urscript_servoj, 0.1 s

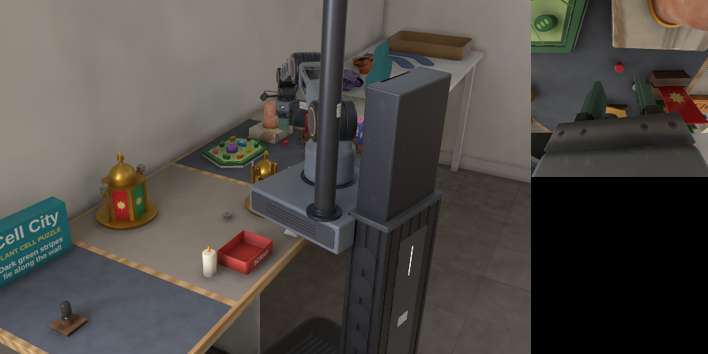R joints 36 73 44 0 63 -60, 564 -369 889, -1 0 -100, 40 -92 0, 46. Torso joints 577. Base. Camera -826 1147 1693, 63 -64 -45, -71 -70 0
servoj([0.6307, 1.2743, 0.7703, -0.0021, 1.1023, -1.0417])
rq_move(131)
set_torso([0.577])
set_base([0.000, 0.000, 0.0000])

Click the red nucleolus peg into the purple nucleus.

servoj([0.6308, 1.3334, 0.7327, -0.0020, 1.0809, -1.0418])
rq_move(153)
set_base([0.000, 0.000, -0.0003])
